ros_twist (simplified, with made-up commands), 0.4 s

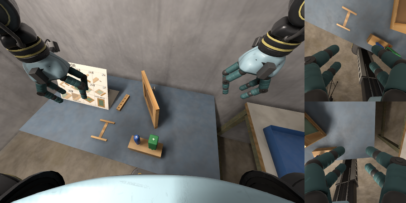R 362 -270 450, 1 0 -100, -35 -94 0, 36, tips 19 -26 131, 19 26 131, -19 27 131, -19 -26 131. L 350 259 443, 0 -1 -100, 20 -98 1, 56, tips 19 36 131, 19 -36 131, -19 -36 131, -19 36 131. Base. Head 0 55. Camera 125 0 719, 57 0 -82, 0 -100 0

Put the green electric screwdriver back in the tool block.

right_twist: {linear: {x: 0.000, y: 0.000, z: 0.000}, angular: {x: 0.00, y: 0.00, z: 0.00}}
right_gripper: {position: 0.036}
right_thumb: {thumb_x: 0.000, thumb_y: 0.000, thumb_z: 0.000}
right_index: {index_x: 0.000, index_y: 0.000, index_z: 0.000}
right_middle: {middle_x: 0.000, middle_y: 0.000, middle_z: 0.000}
right_ring: {ring_x: 0.000, ring_y: 0.000, ring_z: 0.000}
left_twist: {linear: {x: 0.002, y: 0.005, z: 0.002}, angular: {x: -0.01, y: 0.00, z: 0.06}}
left_gripper: {position: 0.056}
left_thumb: {thumb_x: 0.000, thumb_y: 0.000, thumb_z: 0.000}
left_index: {index_x: 0.000, index_y: 0.000, index_z: 0.000}
left_middle: {middle_x: 0.000, middle_y: 0.000, middle_z: 0.000}
left_ring: {ring_x: 0.000, ring_y: 0.000, ring_z: 0.000}
cmd_vel: {linear: {x: 0.000, y: 0.000}, angular: {z: 0.000}}
head: {pan: 0.00, tilt: 0.00}
